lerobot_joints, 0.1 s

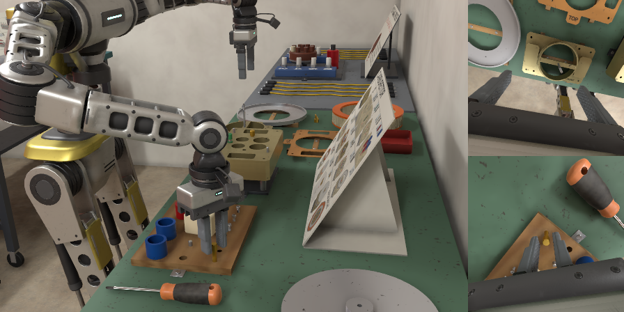R joints 65 64 -84 87 -100 74 -119, 446 -381 51, 0 0 -100, -60 -80 0, 23. L joints 110 77 -108 122 -86 89 -135, 355 323 213, 1 0 -100, 2 -100 0, 110. Torso joints 470. Base. Camera 693 -1163 529, -24 90 -36, 97 24 -4
{"right_j1.pos": 65.5, "right_j2.pos": 63.5, "right_j3.pos": -83.7, "right_j4.pos": 87.5, "right_j5.pos": -100.2, "right_j6.pos": 73.7, "right_j7.pos": -118.6, "right_grip.pos": 21, "left_j1.pos": 109.5, "left_j2.pos": 77.0, "left_j3.pos": -107.9, "left_j4.pos": 121.7, "left_j5.pos": -86.0, "left_j6.pos": 88.6, "left_j7.pos": -134.9, "left_grip.pos": 100, "t1.pos": 469.9, "forward.pos": 0.0, "left.pos": 0.0, "turn_left.pos": 0.0}

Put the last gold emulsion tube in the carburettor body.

{"right_j1.pos": 65.5, "right_j2.pos": 63.4, "right_j3.pos": -83.8, "right_j4.pos": 87.5, "right_j5.pos": -100.4, "right_j6.pos": 74.0, "right_j7.pos": -118.2, "right_grip.pos": 21, "left_j1.pos": 109.5, "left_j2.pos": 77.0, "left_j3.pos": -107.9, "left_j4.pos": 121.7, "left_j5.pos": -86.0, "left_j6.pos": 88.6, "left_j7.pos": -134.9, "left_grip.pos": 100, "t1.pos": 469.9, "forward.pos": 0.0, "left.pos": 0.0, "turn_left.pos": 0.0}
